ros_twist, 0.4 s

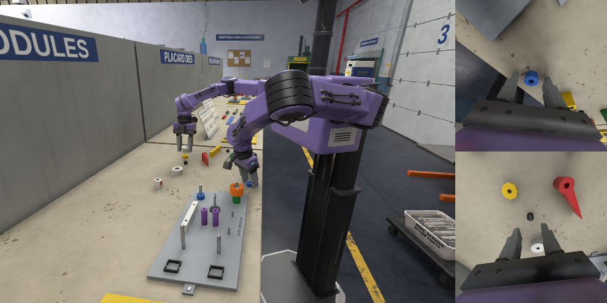R 505 -278 937, 7 13 -99, -88 48 0, 41. L 289 -1 880, -28 -8 -96, 28 -96 0, 50. Base. Camera 624 744 1307, -29 -89 -35, -95 30 2

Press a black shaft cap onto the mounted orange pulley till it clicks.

right_twist: {linear: {x: 0.000, y: 0.000, z: 0.000}, angular: {x: 0.00, y: 0.00, z: 0.00}}
right_gripper: {position: 0.041}
left_twist: {linear: {x: 0.000, y: 0.000, z: -0.001}, angular: {x: -0.01, y: 0.01, z: 0.00}}
left_gripper: {position: 0.016}
cmd_vel: {linear: {x: 0.000, y: 0.000}, angular: {z: 0.000}}
